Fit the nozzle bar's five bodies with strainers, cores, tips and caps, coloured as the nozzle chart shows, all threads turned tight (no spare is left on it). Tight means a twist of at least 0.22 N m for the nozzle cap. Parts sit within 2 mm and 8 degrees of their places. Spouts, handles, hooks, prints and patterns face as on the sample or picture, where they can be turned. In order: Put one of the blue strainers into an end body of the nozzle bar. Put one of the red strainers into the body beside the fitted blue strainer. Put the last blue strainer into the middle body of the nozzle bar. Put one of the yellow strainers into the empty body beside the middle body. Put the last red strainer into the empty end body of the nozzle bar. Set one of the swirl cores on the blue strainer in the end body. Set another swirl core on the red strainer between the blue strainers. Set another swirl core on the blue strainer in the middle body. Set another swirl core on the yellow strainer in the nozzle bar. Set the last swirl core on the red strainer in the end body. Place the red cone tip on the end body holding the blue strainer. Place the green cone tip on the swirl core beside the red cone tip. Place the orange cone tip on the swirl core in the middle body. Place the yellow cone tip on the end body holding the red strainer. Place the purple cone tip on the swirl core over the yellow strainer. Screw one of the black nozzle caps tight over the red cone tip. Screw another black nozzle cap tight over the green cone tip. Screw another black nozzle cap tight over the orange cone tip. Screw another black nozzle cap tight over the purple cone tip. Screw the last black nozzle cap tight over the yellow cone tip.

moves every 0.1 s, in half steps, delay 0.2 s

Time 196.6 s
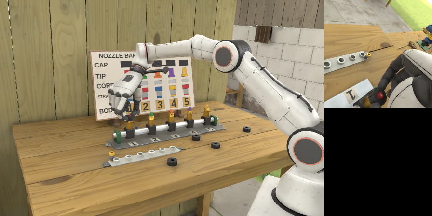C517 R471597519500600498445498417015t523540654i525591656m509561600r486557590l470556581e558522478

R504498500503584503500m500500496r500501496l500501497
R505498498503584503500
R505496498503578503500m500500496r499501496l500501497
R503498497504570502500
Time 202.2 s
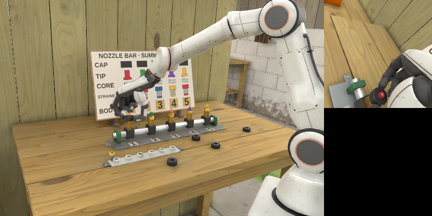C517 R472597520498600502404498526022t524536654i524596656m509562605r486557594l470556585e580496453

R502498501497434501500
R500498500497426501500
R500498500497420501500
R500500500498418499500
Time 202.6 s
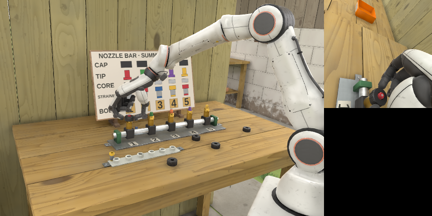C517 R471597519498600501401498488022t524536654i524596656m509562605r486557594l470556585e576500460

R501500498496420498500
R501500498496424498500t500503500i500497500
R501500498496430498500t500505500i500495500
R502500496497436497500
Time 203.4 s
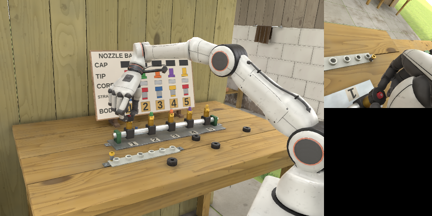C517 R471597519497600498465498406017t524539655i524593657m509562605r486557594l470556585e554530481

R504498500499552497500t501507498i501493497
R506498501500564500500t501508498i501492498m500500495r500500496l501501496
R506496501501572503500m500500496r499500496l501501496
R504496500501576503500t502508498m500500496r499500496
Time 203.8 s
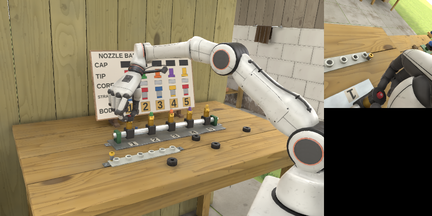C517 R471598519500600498449498414016t523540654i525591656m509562601r486557590l470556582e557524479

R504498500501580503500m500500496r500501496l500501497
R505498498503584503500i501493497m500500496r500501496l500501497
R506498496503582503500m500500496r500501496l500501497
R506498496504574502500m500500496r500501496l500501497
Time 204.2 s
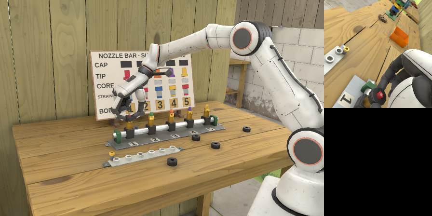C517 R471598520499600498408498461015t523540654i525590656m509562595r486557585l470557577e572504465

R506498496504568502500
R504498495504558502500m500501497r499502498l500501498
R504498495502548501500
R504498495502544501500
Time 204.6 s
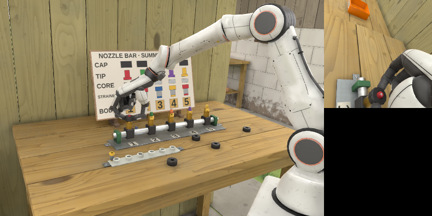C517 R472597520498600500401498515015t523540654i525591656m509562591r486558581l469559574e579496455

R502498496503540499500m500501500r500502499
R502498494503538499500
R502498496503536499500
R502498496503536499500
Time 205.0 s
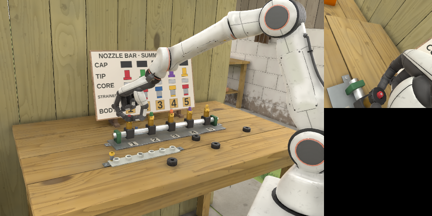C517 R472597520498600500411498545016t523540654i525591656m509564589r486560580l469559573e581494450

R502498496502536501500
R500498496502536501500
R500498496503540499500
R500498496503546499500
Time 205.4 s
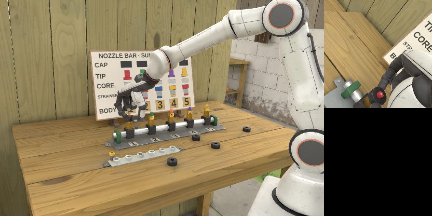C517 R472597520498600501426498567016t523540654i525591656m509564589r486561580l469559573e581494447

R500498496503554499500
R500498496501564498500
R500498496501572498500
R498498495503580499500
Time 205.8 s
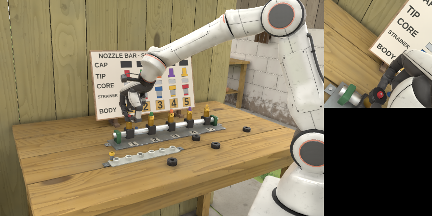C517 R472598519498600501456498590016t523540654i525591656m509564589r486561580l469559573e576495445

R498498495503586497500
R497498497502584496500
R497498497499582497500
R497498497499580497500
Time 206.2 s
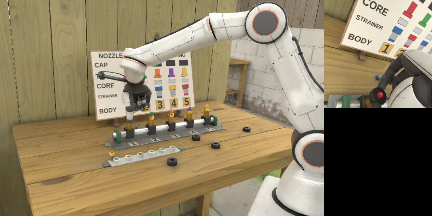C517 R473598519499600502507498600016t523540654i525591656m509564589r486561580l469559573e566500446

R497498497499578497500
R497498497499572497500t503506498i501494498
R499500497499546497500t501502499i501498499
R500500500499518497500t500499500i500499500
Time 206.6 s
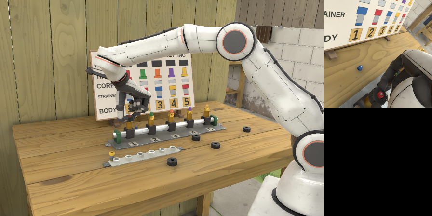C517 R473598518501600502568498573016t523541654i524591657m509564589r486561580l469559573e546517453

R500498500t500498500i500500499
Rt500497500i500501499
Rt500497500i500501499
Rt500497500i500502500
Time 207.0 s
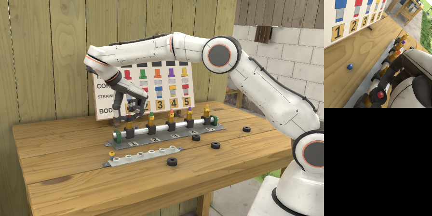C517 R472598518502600502578497562018t523540654i524593657m509564589r486561580l469559573e544521454

R502498501500494500500
R504498502500470500500
R504498502500442500500i500501500m500499502r500499501l500499501
R504496500501428503500m500499507r500496504l501497504
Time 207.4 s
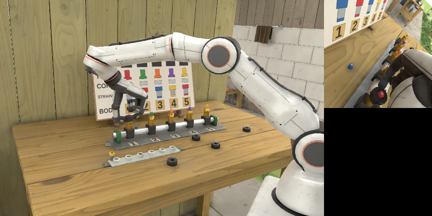C517 R472598519503600502575497566022t523537654i524596656m509564589r486561580l469559573e546518453

R504496502501422503500t501500500m500499508r500497509l501496505
R504496502501420503500m500500509r500498509l501498507
R504496502499416502500m500500508r500500504
R504496502499414502500m500499507r500500503l501500503
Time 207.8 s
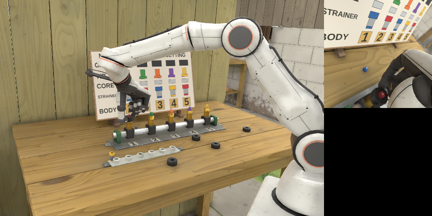C517 R472598519502600502529497596022t523536654i524596657m509563596r486557586l469556577e561504447

R504496502501418503500r500500503l501500502
R504498502500424504500m500499502l500500503
R502498501500428504500m500500501r500500503
R504496502500440504500r500500502l500500502
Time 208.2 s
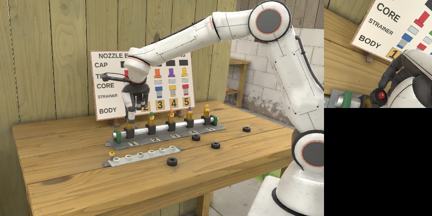C517 R472598519501600502468498595022t523536654i524596657m509562604r486557591l470555582e575496445

R504496502499450502500
R504496502499458502500l501500501
R501496503498462504500
R504496502498464504500
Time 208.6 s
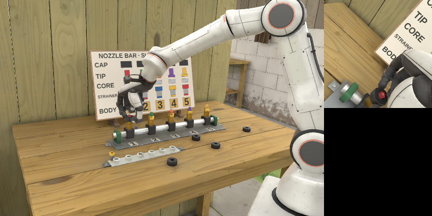C517 R472598519500600502431498572022t523536654i524596657m509562605r486557593l469555584e580494447

R504498502499466502500
R502498501499464502500
R502498501497464501500
R502498501497462501500
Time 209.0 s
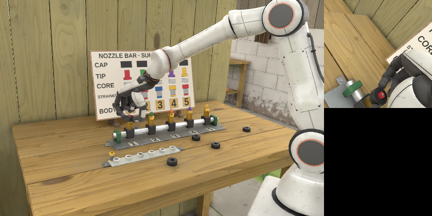C517 R472598519499600502414498551022t523536654i524596657m509562605r486557593l470556584e581494449

R502498501499458502500
R500498500499454502500
R500498500497448501500
R500498500497440501500
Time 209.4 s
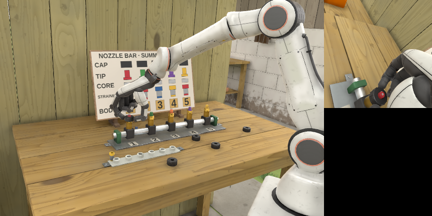C517 R472598520498600502404498526022t523536654i524596657m509562605r486557593l470556584e580496453

R500498500497432501500
R500498500497422501500
R500500500496418500500
R500500500496418498500
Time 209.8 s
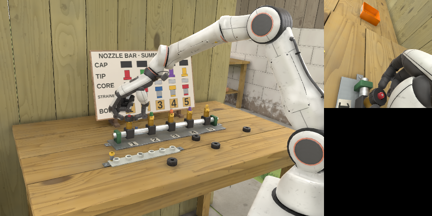C517 R471598519498600501402498482022t523536654i524596657m509562605r486557593l470556584e575501461

R501500498496422498500
R502498496496426498500t501505500i500495500
R502500496496432498500
R500500496497440497500i501495500
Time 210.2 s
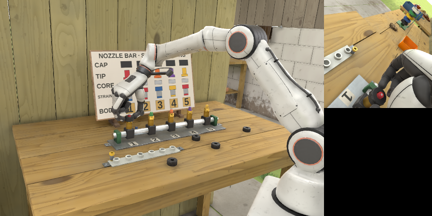C517 R471598519497600500436498424022t523536654i524596657m509562605r486557593l470556584e560519477

R499500497497460497500t499498500i500498500
Rt500500499i501497498m500500499l500500499
R505500498499514497500t500504498i501495497m500500496r500500496l500500497
R504500500499542497500t500507498i501492497m500499495l501500496
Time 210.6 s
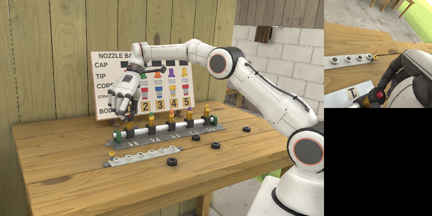C517 R471598519498600498468497405017t524539654i524592657m509562605r486557593l470556584e552532482

R504498500500558500500t501507498m500500495r500500496l501501496
R504496500501568503500t502508498i501492498m500500495r500500496l501501496
R506496501501574503500m500500496r500500496
R506498501501580503500m500500496r500501496l500501497
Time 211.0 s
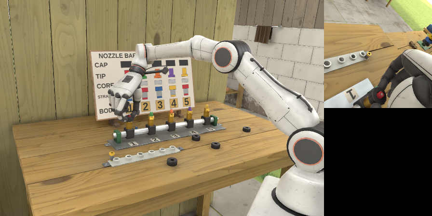C517 R471598519499600498439498421015t523540654i525590656m509562599r486557589l470556580e561518476

R504498500501584503500m500500496r499501496l500501497
R505498498503584503500
R506498496503578503500m500500496r499501496l500501497
R506498496504572502500
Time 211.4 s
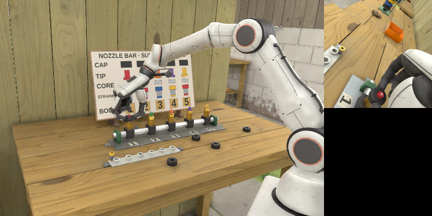C517 R471598520499600498408498462015t523540654i525590656m509562595r486558585l470557577e570506467

R504498495504562502500m500501497r500501497l500501497
R504498495504552502500m500502498r500502498l500501498
R504498495502546501500
R504498495503540499500
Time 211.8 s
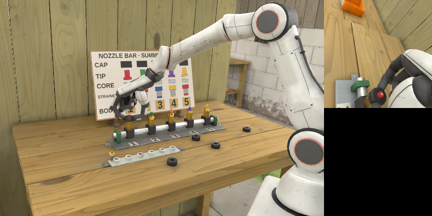C517 R472598520498600500401498515015t523540654i525590656m509562591r486559581l469559573e579497456

R502498494503538499500
R502498496503538499500
R502498496502536501500
R502498496502536501500
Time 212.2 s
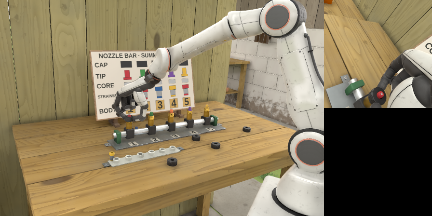C517 R472598520498600501411498545016t523540654i525590656m509564589r486560580l469559572e581495450

R500498496503536499500
R500498496503538499500
R500498496503542499500
R500498496501548498500
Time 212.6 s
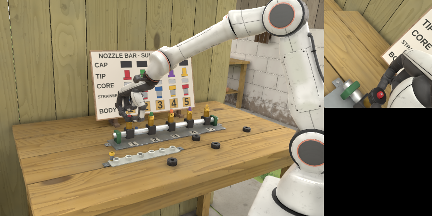C517 R472598520498600501429497570016t523540654i525590656m509564589r486560580l469559572e581494447

R500498496501560498500
R500498496503570499500
R500498496503576499500
R498498495501582498500
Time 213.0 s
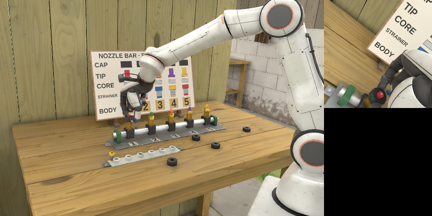C517 R472598519499600501462498593016t523540654i525590656m509564589r486560580l469559572e575496445

R498498495501586498500
R498498495502584496500
R497498497500582496500
R497498497499580497500
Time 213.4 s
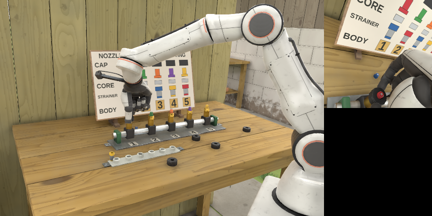C517 R473598519499600503523498597016t523540654i525590656m509564589r486560580l469559572e560504448

R497498497499576497500
R497500497498560499500t502504499i501496499
R498500499498530499500t500499500i500499500
R500498500499508497500t500498500i500500499
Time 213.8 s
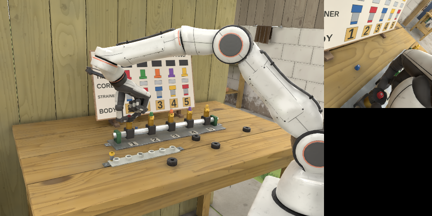C517 R473598519502600502568497573016t523540654i524591657m509564589r486560580l469559572e548516452

Rt500497500i500501499
Rt500497500i500501499
Rt500497500i500502500
Ri500502500
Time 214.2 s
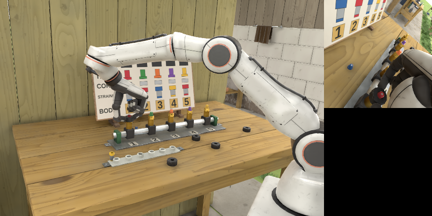C517 R472598518503600502578497563019t522538654i524594657m509564589r486560580l469559572e544521454

R503498499500484500500
R504498502500454500500
R504496502499434502500i500501500m500499506r500500504l501498504
R504496502499424502500t501501500m500498510r500498505l500498504
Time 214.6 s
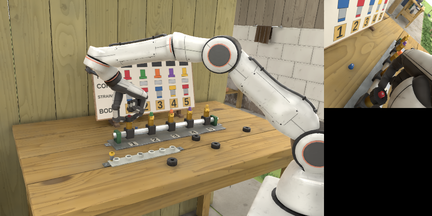C517 R472598518503600502575497566023t522536654i524596657m509564589r486560580l469559572e545520454

R504498502501420503500m500497511r500496506l501497508
R504498502501418503500m500500508r500498508l500499505
R504496502501416503500m500500506l501500505
R502496501501416503500r500501505l501500502
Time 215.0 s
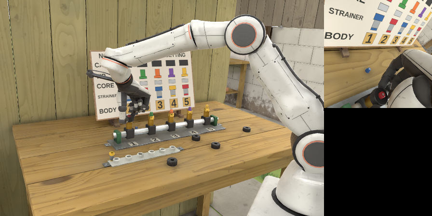C517 R472598519502600502521498598021t523537654i524597657m509561600r486557586l469556578e563502447

R504496502501420503500r500500503l501500502
R504498502498426504500m500500501r500500503l500500502
R502496501498434504500l500500502
R502496501500446504500
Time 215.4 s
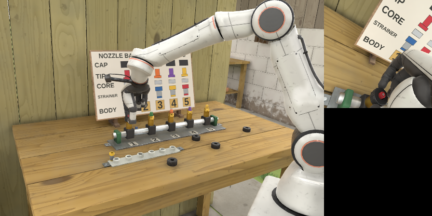C517 R472598519501600503467498594021t523537654i524597657m509561605r486557592l470556582e574496445

R504496502501456503500l501499501
R503496503499462502500l501499501
R503496503498464504500
R502498501498464504500
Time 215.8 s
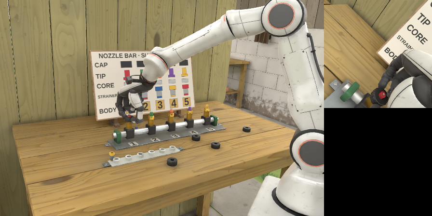C517 R472598519500600503428498570021t523537654i524597657m509561605r486557594l470556584e580494447

R504498502499464502500
R502498501497464501500
R502496501497464501500
R502496501499462502500
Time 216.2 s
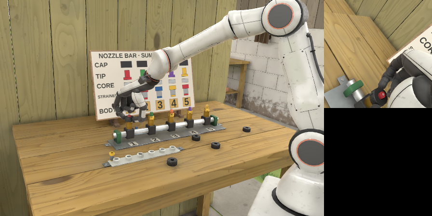C517 R472598520499600502412498547021t523537654i524597657m509561605r486557594l470555584e581495450

R500498500499456502500
R500498500497450501500
R500498500497444501500
R500498500497436501500
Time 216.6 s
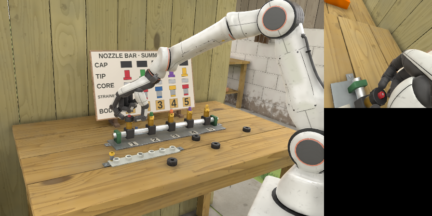C517 R472598520498600502403498523021t523537654i524597657m509561605r486557594l470555584e580496453

R500498500497428501500
R500500500497420501500
R500500500496418500500
R501500498496420498500
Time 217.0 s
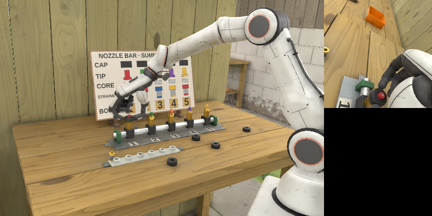C517 R471598519498600501405498467021t523537654i524597657m509561605r486557594l470555584e571505466

R501500498496422498500t501503501i500497500
R501500498496430498500t501505501i500495500
R501500498497436497500i500495500
R502500496497448497500t500498500i501495500
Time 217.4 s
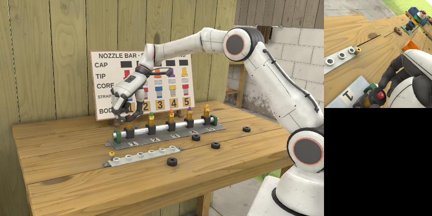C517 R471598519497600499436498423020t523537654i524596657m509561605r486557594l470555584e562517476

R502500496497470497500t499499499i500499499
R503500497499498497500t500503498i501496498m500500498r500500498l500500498
R503500499499530497500t501507498i501494497m500499495r500500496l501500496
R504498500499554497500t501507498i501493497r500500496
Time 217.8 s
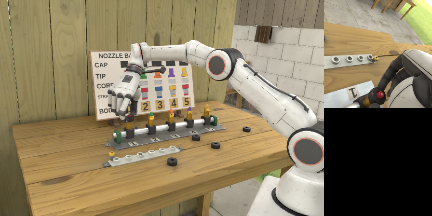C517 R471598519498600498468497405017t524538655i524592657m509561605r486557594l470555584e553532482

R504498500500564500500m500500495r500500496l501501496
R504496500501572503500t502508498i501492498m500500495r500500496l501501496
R504496500501578503500r500500496
R505498498501582503500m500500496r500501496l500501497
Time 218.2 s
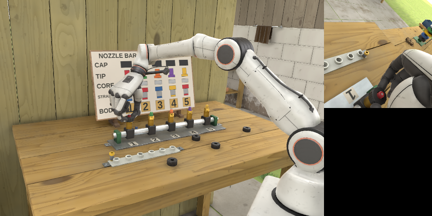C517 R471598519500600498439498421015t523540654i525591656m509561600r486557590l470556580e560520477

R505498498503584503500t502508497m500500496r500501496l500501497
R505498498503582503500
R506498496504574502500i501493497m500501496r499501496l500501497
R504498495504566502500
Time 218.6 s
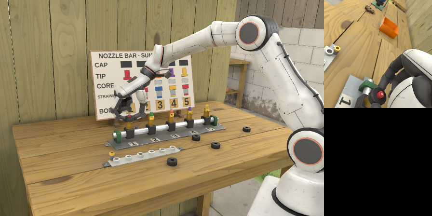C517 R471598520498600499403498477015t523540654i525590656m509561594r486558584l470557575e574501462

R504498495504556502500
R504498495502550501500m500502498r500502498l500501499
R502498494503544499500
R502498496503540499500
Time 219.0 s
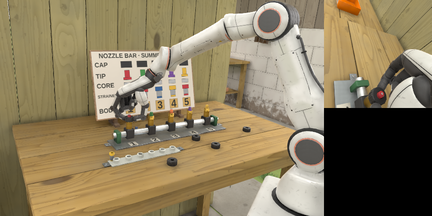C517 R472598520498600500403498524015t523540654i525590656m509562590r486558581l469558573e580496453

R502498496502538501500r499502499
R502498496502536501500
R502498496503536499500
R500498496503536499500
